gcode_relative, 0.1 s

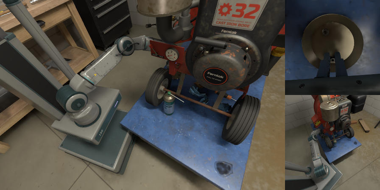R 451 567 18, 2 2 -100, -20 -98 -2, 10. Base. Camera 580 -220 775, -31 54 -78, 94 32 -15

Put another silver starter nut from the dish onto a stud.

G91 G1 X-0.6 Y-0.8 Z7.0 A0.0 B0.0 C0.0 S5.7
